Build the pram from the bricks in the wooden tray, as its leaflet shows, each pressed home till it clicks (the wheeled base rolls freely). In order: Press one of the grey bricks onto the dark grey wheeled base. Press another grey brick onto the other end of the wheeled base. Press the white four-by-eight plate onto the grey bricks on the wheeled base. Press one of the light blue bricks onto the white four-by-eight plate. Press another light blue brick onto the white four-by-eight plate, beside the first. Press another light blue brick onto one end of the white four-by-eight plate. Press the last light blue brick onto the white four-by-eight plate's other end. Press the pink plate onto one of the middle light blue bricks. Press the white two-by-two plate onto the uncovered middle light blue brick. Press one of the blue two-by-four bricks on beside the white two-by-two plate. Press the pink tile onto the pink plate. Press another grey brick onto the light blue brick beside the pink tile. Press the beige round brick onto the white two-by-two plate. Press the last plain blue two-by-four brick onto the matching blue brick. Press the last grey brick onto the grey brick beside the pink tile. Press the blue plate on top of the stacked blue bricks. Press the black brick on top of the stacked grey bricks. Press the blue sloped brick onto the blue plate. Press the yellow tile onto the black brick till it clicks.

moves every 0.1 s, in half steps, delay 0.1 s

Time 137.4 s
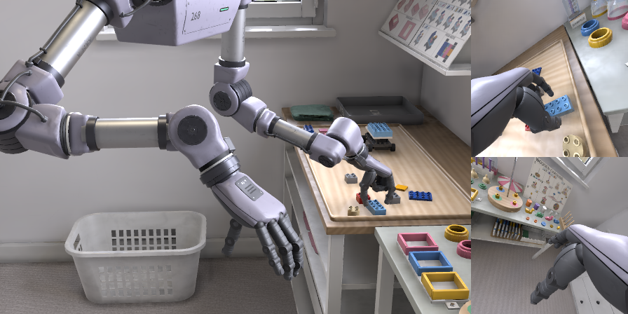C519 R508617471500600500588500453096t515488623i526605624m505606625r484606622l460602603e406569502 L595672646500600500406500467028t515483624i523423625m505456574r489460566l473462560e497602663

L499512502
hold
L500500500
hold
Lt500498500i500501500
Lt500495500i500505500
L500502500497500501500t500495500
Lt500495500i500505500
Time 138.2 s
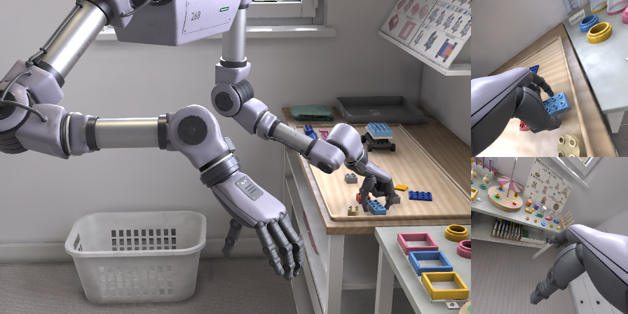C519 R508617471500600500588500453096t515488623i526605624m505606625r484606622l460602603e406569502 L595675646500600500406500467026t515482624i523425625m505456574r489460566l473462560e498602663

L500500500500502500500t500496500i500505500
Lt500496500i500505500
L500500500500500500500t500496500i500505500
L500498500t500496500i500502500
L500494500t500495499i499505499m500500499r500500499l500500499
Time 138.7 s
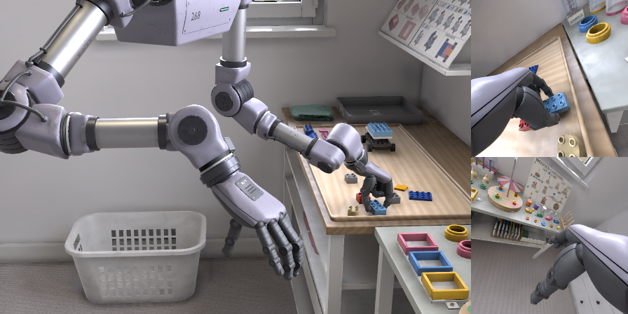C519 R508617471500600500588500453096t515488623i526605624m505606625r484606622l460602603e406569502 L595675645500600499406500467017t515476624i522432626m505456574r489460566l473462560e498602663

L500486500t501489497i499512496m500500497r500500497l500500497
L500468504t502484495i499517494
L503450513m500500497r500500497
L507448535t503483496i499516495m500500497r500500497l500500498
L510458559m500500497l500500498
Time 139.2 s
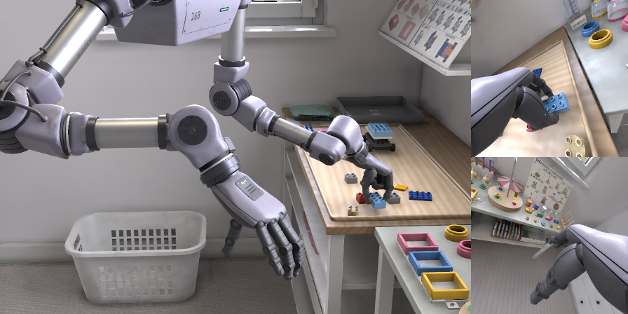C519 R508617471500600500588500453096t515488623i526605624m505606625r484606622l460602603e406569502 L595669647500600499406500467014t514474624i522434625m505456571r489460563l473462557e496601665

L514478579m500500497r500500497l500500498
L516496589m500500497l500500498
L515512586m500500497r500499497l500499498
L512526578502500501500
L510534556m500500497r500499498l500499498
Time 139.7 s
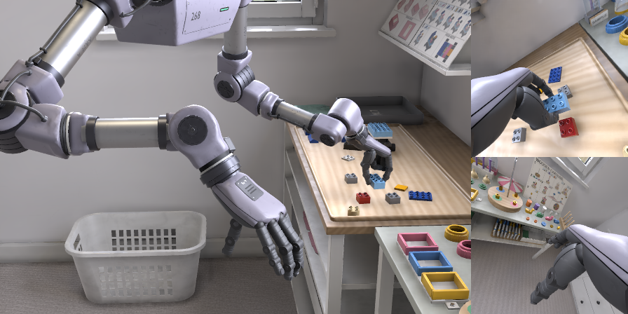C519 R508617471500600500588500453096t515488623i526605624m505606625r484606622l460602603e406569502 L598664667500600499406500467014t514474624i522434625m505456566r489460559l473462554e500596685

L506538532
L503534513
L499528502m500499499r500499499l500499499
L498518499
L500514500
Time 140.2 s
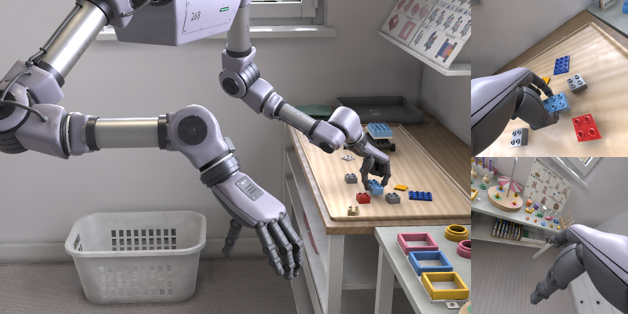C519 R508617471500600500588500453096t515488623i526605624m505606625r484606622l460602603e406569502 L600673675499600500406499467014t514474624i522434625m505456563r488459557l472461552e503595687

L502508501
L500506500
hold
hold
hold
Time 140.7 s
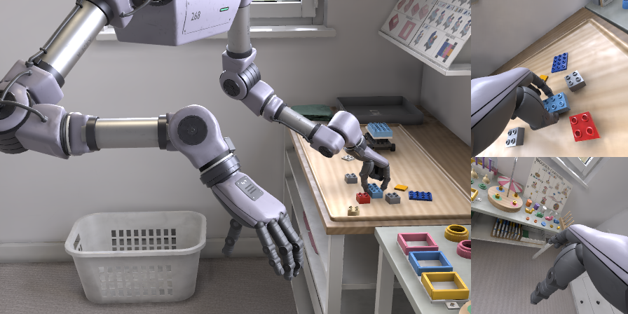C519 R508617471500600500588500453096t515488623i526605624m505606625r484606622l460602603e406569502 L600675675500600500406500467014t514474624i522434625m505455563r488458556l472460551e504595686

Lt502492498i499508498
Lt501500500i500501500
Lt500501500i500499500
hold
Lt500501500i500499500
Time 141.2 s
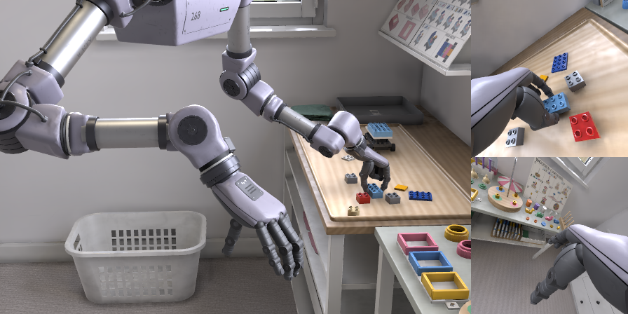C519 R508617471500600500588500453096t515488623i526605624m505606625r484606622l460602603e406569502 L600675675500600500406500467017t514476624i522432625m505455563r488458556l472460551e503595686

Li500499500
Lt500505500i500495500m500500501
Lt501508500i501492500m500501505r500501505l500501504
Lt501508500i501492500m500500506l501502505
Lm500500506r500501505l501502506
Lm500500506r500501505l500501504
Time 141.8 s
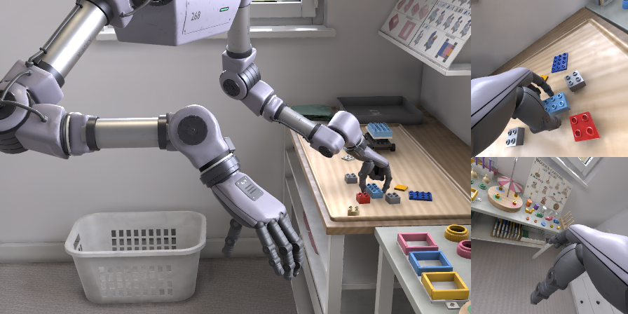C519 R508617471500600500588500453096t515488623i526605624m505606625r484606622l460602603e406569502 L600675675500600500406500467029t515484624i523423625m505456568r488459561l473462555e503595686

Li500499500m500501505r500501505l500500503
L500490500
L500470500l500500501
L502454501
L502446501
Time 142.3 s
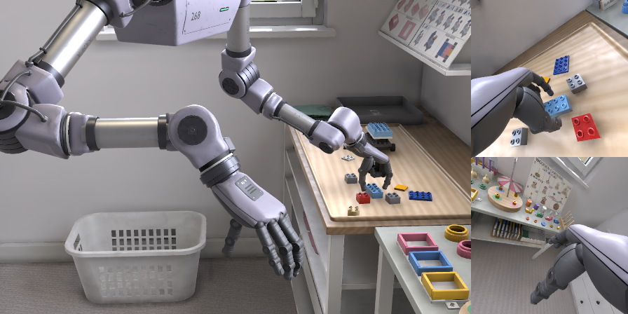C519 R508617471500600500588500453096t515488623i526605624m505606625r484606622l460602603e406569502 L600671675500600500406500467031t515485624i523422625m505457574r489460566l473462559e503595688

L500458500
L500478500
hold
hold
hold
